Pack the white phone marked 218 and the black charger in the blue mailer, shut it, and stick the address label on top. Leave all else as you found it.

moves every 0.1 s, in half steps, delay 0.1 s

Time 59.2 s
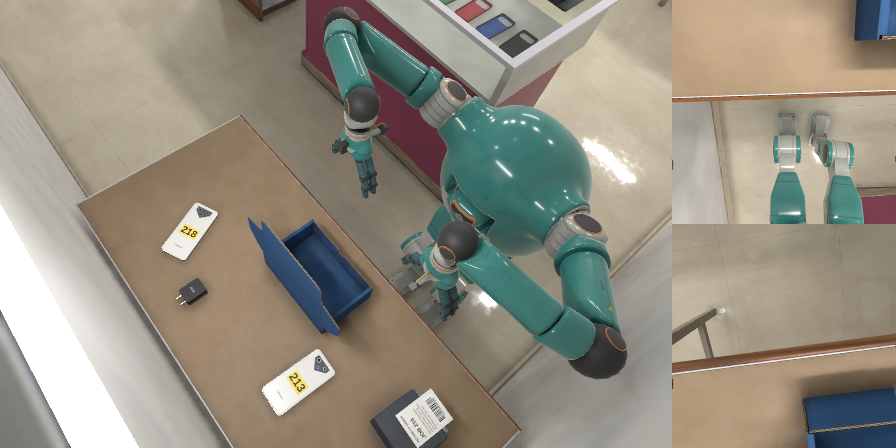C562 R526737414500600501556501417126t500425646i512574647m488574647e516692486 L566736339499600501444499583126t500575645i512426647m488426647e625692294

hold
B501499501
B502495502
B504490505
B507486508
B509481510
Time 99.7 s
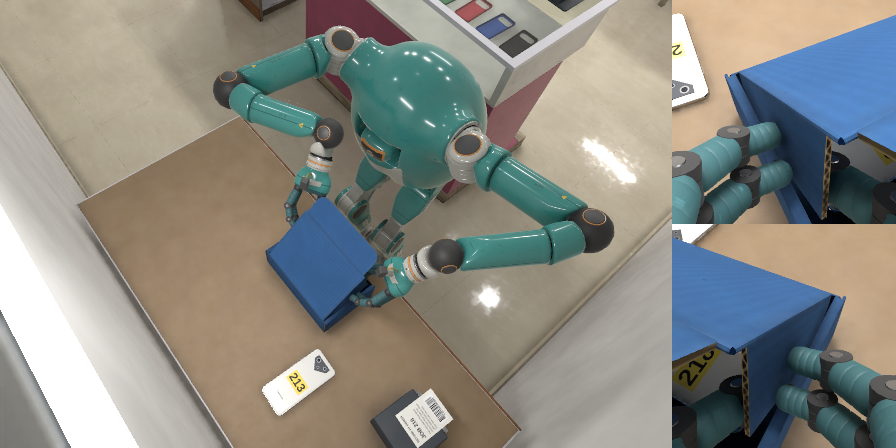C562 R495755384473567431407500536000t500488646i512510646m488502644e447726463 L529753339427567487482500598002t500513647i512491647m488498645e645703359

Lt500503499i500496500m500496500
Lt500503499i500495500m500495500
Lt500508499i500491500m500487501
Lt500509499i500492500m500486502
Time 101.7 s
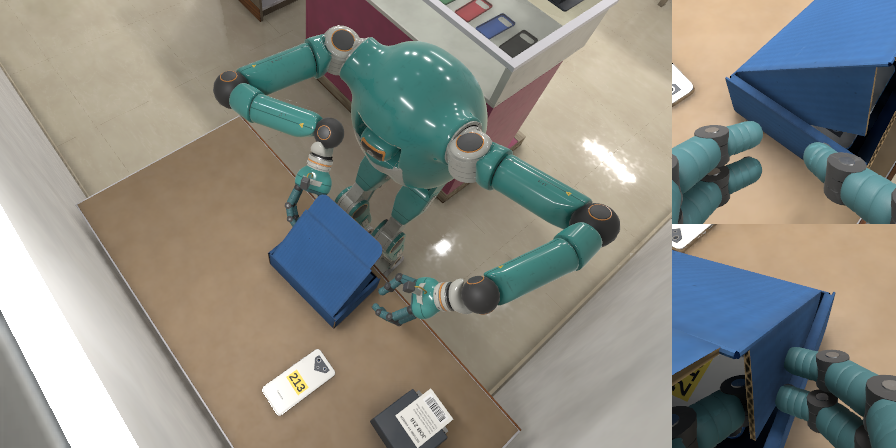C562 R495755384473568431407499536000t500489645i512508646m488501644e447726463 L542746332430568520522494597024t500520645i512479647m488479646e649703362

L418480442528510487500t500507500i500495499m500495500e372510427
L412488463528506484500t500510500i500490500m500490500e371510443
L412496490526504483500t500506500i500494500m500494500e376508458
L415514520527504482500t500513500i500487500m500487500e390516470
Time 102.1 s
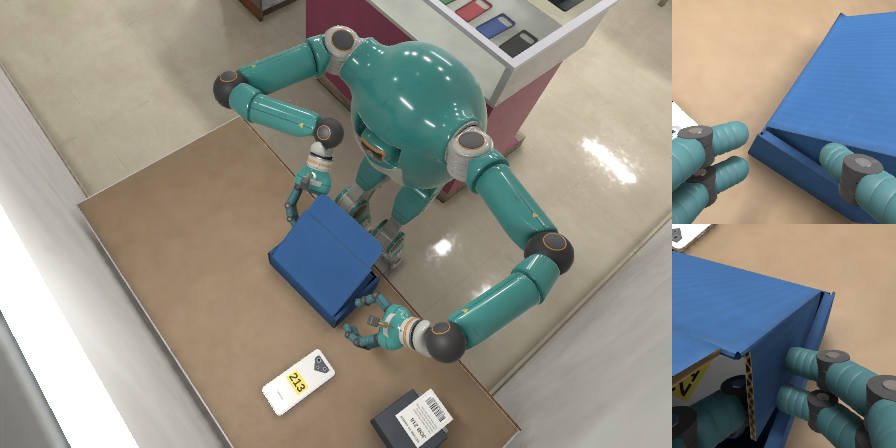C562 R495755384473568431407499536000t500489645i512508646m488502644e447726463 L525743322439568541530471591045t500531645i512470646m488470647e622706346

L416518540526504483500t500514500i500486500m500486500e401516481
L418524552526506480500m500488500e402516489
L418526558526506480500i500493500e401518496
L417528559526506480500e395522502
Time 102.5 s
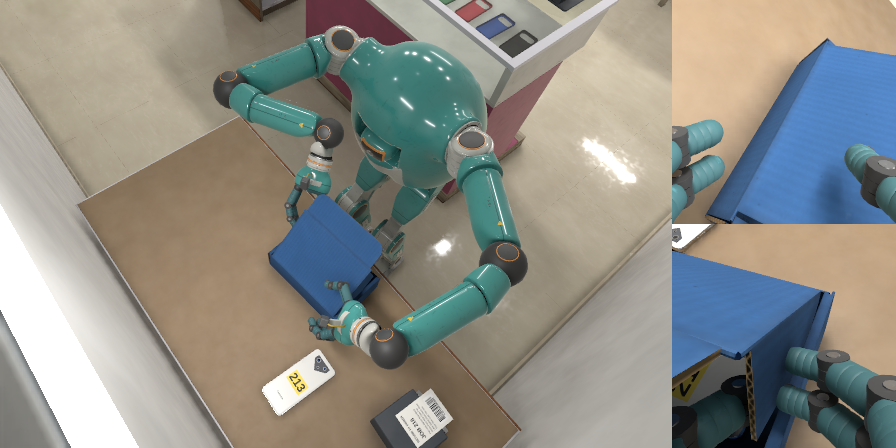C562 R495755384473568431407499536000t500489645i512508646m488502644e447726463 L507747332451565558528449581072t500545645i512456646m488456647e599710341

L423526555522506482500
L442524550515504487500
L464520540510502492500
L483520531504502496500
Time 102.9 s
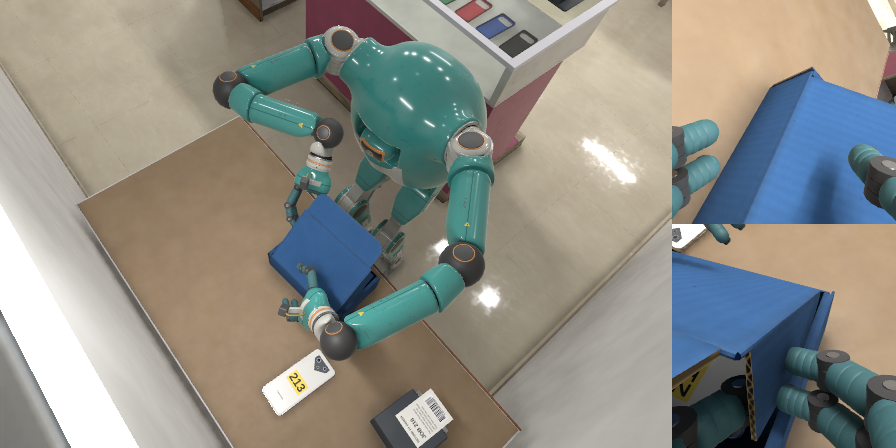C562 R495755384473568431407499536000t500489645i512508646m488502644e447726463 L492752343461561569524435572075t500547645i512455646m488454647e579714342

Rt500517492i500487494m500493497 L493518526
Rt500503499i500498499m500499499 L497516524
Rt500499500i500501500m500501500 L500514521
R501504501t500497500i500502500m500502500e500510500 L499510516
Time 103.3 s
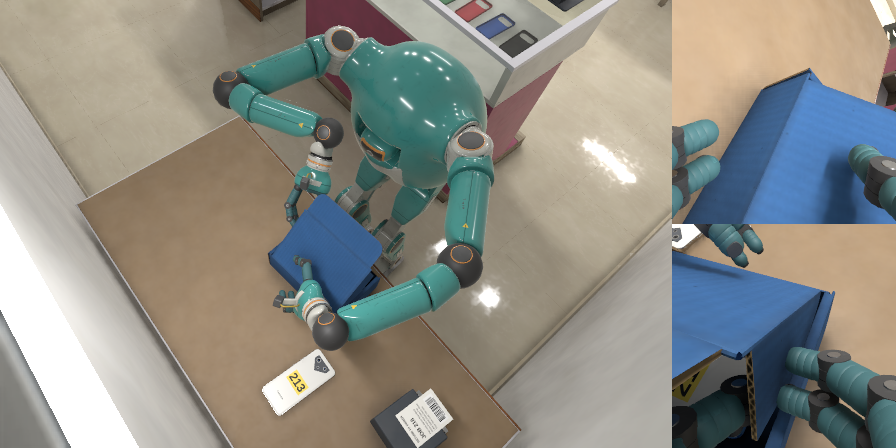C562 R495755384473568431407499536000t500489646i512509646m488502644e447726463 L491756349463561570524434571075t500547645i512455646m488454647e579716342

R509500508t500497500i500503500m500504500e503520494 L498506509
R522492517t500494500i500506500m500509501e506520487
R531486525501496499500t500497500i500504500m500507501e508506488
R530480530504490498500t500499500i500502500m500504501e500490500 L501502501
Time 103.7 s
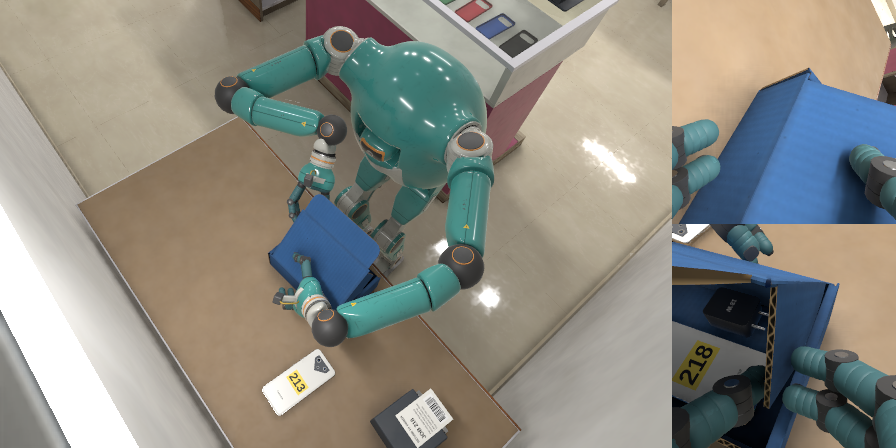C562 R498754387474568432406499535010t500484646i512513646m488508644e448729462 L490757351462561570524433571076t500547645i512455646m488454647e580716342

R522478539508474500500e484484526 L501502501
R508472551515452498500
R505466554520438496500m500502501
R522456541521440495500m500503501
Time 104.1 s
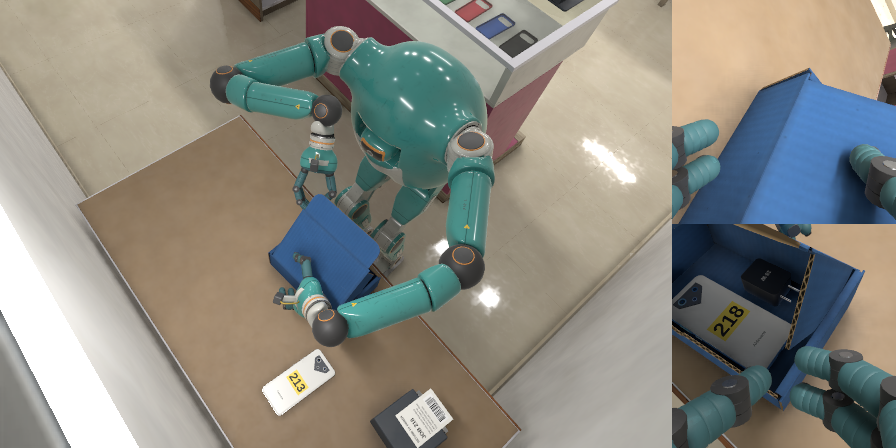C562 R502748397493574434400498509011t500484646i512514646m488511645e445726468 L490757351462561570524433571076t500547645i512455646m488454647e580716342

R543450521521450495500m500504501 Lt500500501
R562448497522460496500m500503501
R572452477522464496500
R573458461522466493500 Lt500499500
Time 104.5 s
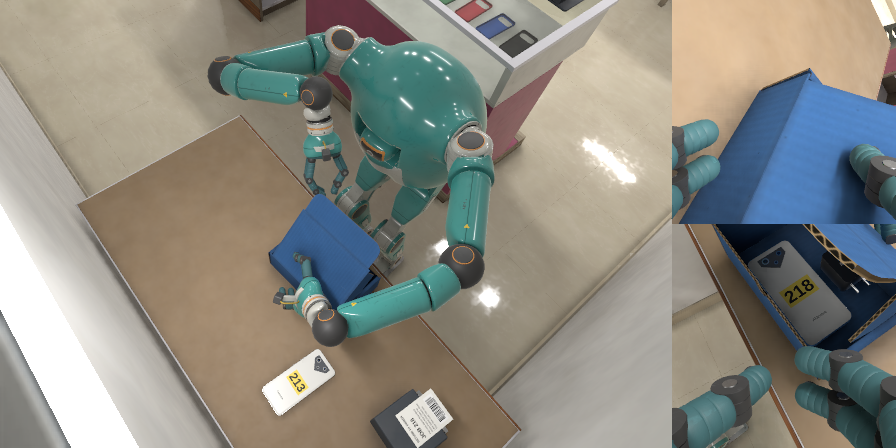C562 R513738400517584449404503474013t500484646i512514646m488514646e444720470 L490757351462561570524433571076t500548646i512455646m488454647e580716342

R570464450522468493500
R566472439521468495500i500501500
R563476433518468492500
R560478433517468491500
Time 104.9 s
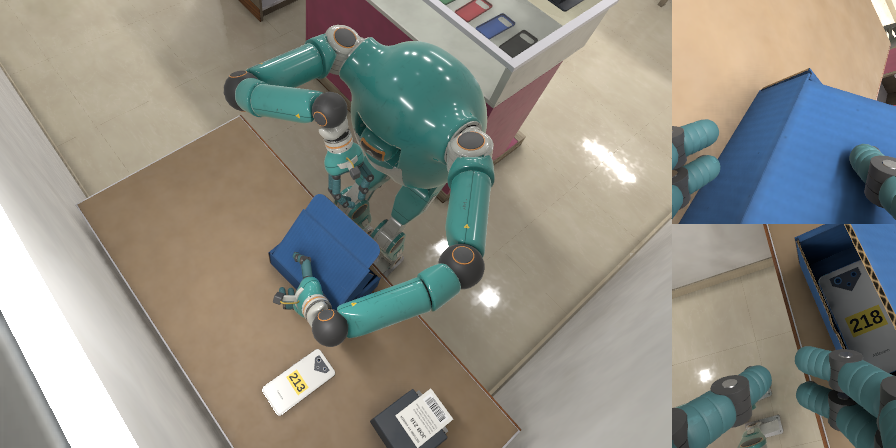C562 R529731389531590470413514452013t500484646i512515646m488514646e457713452 L490757351462561570524433571076t500548646i512455646m488454647e580716342

R552482442514472491500
R538486459511480494500 Lt500498500
R520492475506490497500
hold
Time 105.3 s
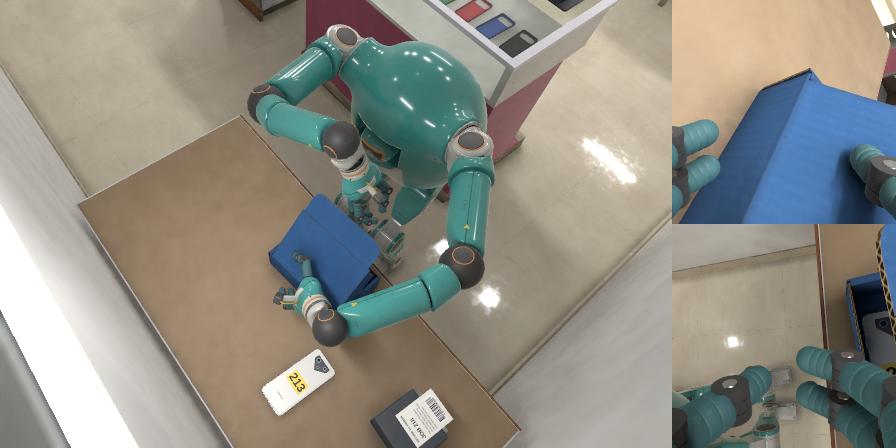C562 R539727379540590486425524439014t500484646i512515646m488514646e473710439 L490757351462561570524433571076t500548646i512455646m488454647e580716342

hold
hold
hold
R496500499501498499500 L501500501501498499500
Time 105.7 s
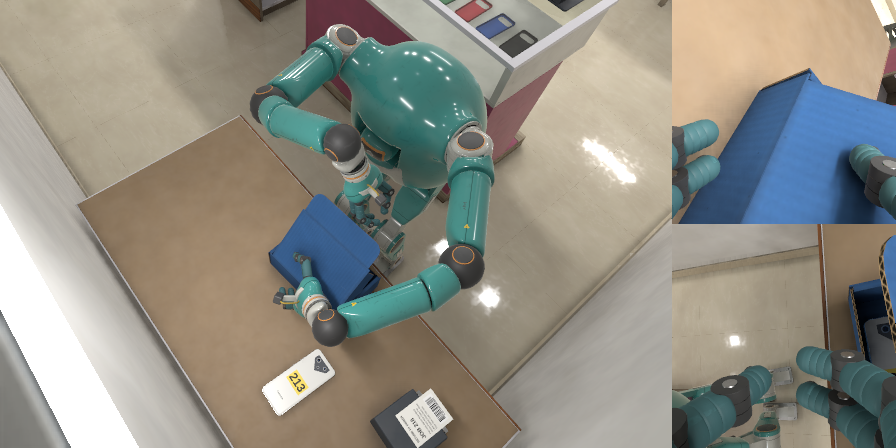C562 R539727378541590486425524438014t500484646i512515646m488514646e475710438 L490757351462561570524433571076t500548646i512455646m488454647e580716342

R490498499503494497500 L506500503504494496500
R483498501504490493500 L509498505508488491500
R476500503505488491500 L513498506511486488500
R479504502503490494500 L510498507508490491500
